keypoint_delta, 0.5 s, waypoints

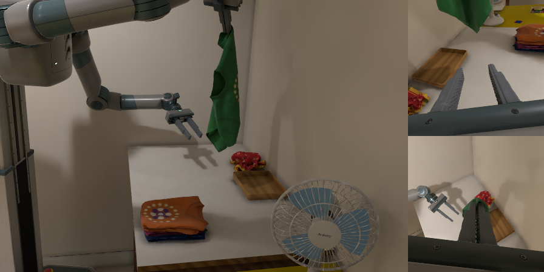R 91 76 1523, 20 72 66, 91 12 -40, 3. L -13 565 1702, 54 41 -74, -81 0 -59, 50. Base. Camera 1539, 2 32 95, 100 -5 0

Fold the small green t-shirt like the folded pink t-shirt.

R488502504519510486513498498 L500499499 B500500500
